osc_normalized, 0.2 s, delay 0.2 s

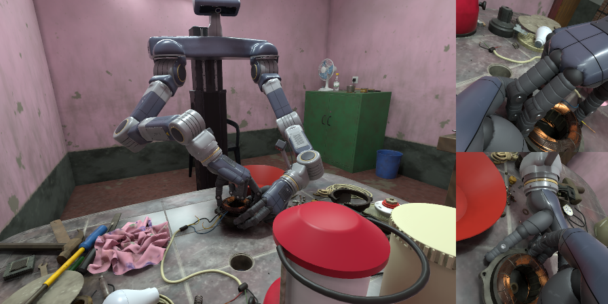R 553 -145 54, 1 0 -100, 50 86 1, 71, tips 15 2 124, 23 89 125, 6 89 125, -10 42 60, -22 41 54. L 563 -131 28, -45 -72 -54, -84 54 -1, 95, tips 15 9 124, 24 -106 123, 6 -95 125, -10 -42 56, -22 -42 51. Camera 1085 -375 369, -89 35 -29, 38 93 -3

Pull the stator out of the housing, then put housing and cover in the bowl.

[0.000, 0.000, 0.033, 0.000, 0.000, 0.000, -0.17, 0.006, 0.020, -0.012, -0.005, -0.013, -0.005, 0.001, -0.012, -0.006, 0.000, 0.000, 0.000, 0.000, 0.000, 0.000, 0.000, 0.000, 0.000, 0.000, 0.000, 0.000, -0.66, 0.000, 0.000, 0.000, 0.000, 0.000, 0.000, 0.000, 0.000, 0.000, 0.000, 0.000, 0.000, 0.000, 0.000, 0.000]
